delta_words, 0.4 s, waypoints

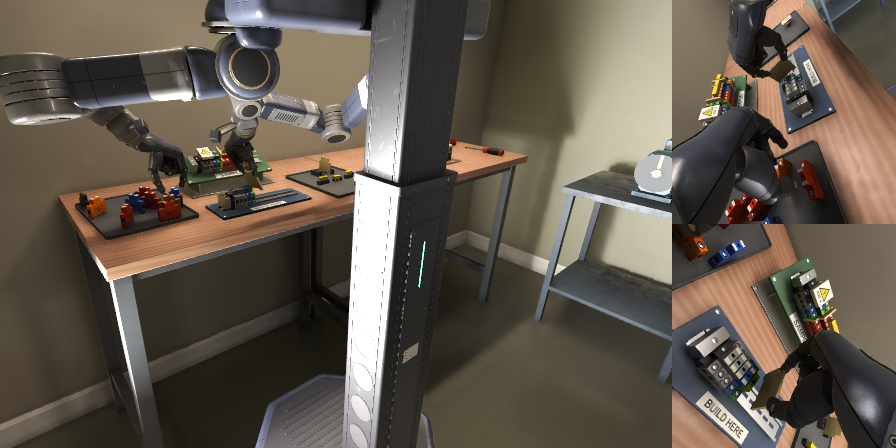R -238 314 1114, 33 91 26, -76 9 65, 21, tips 15 22 124, 15 72 125, 7 44 64, -10 42 57, -22 41 52. L -405 319 982, 4 100 3, -64 5 -77, 23, tips 15 -21 125, 15 -73 126, 6 -44 74, -9 -40 66, -21 -39 59. Base. Camera 1235, 1 39 92, 100 -3 0

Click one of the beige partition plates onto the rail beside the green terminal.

R right 9 down 9 near 1 tipnear 8 cw 7 tipleft 13 close 15t500512498i501487498m500501498r499501499l500500499 L right 0 open 1t500499500i500500500m500500500r500500500l500500500
